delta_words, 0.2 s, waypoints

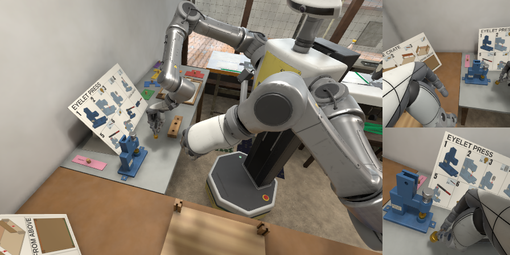R -121 565 571, -4 97 -24, -94 4 35, 0, tips 17 41 134, 18 59 135, 7 48 69, -11 46 61. L 46 346 300, 5 90 43, 95 -17 24, 22, tips 14 -24 134, 16 -78 135, 7 -47 80, -11 -43 72. Base. Camera 712, 5 69 72, 100 -7 0

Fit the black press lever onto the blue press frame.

R left 3 up 30 away 22 tipnear 7 ccw 4 tipleft 1 open 1t501512496i502488495m500500499r500500500 L left 24 down 9 away 31 tipaway 9 tipright 1 open 1t500500501i499500500m500500500r500500500 B500500500
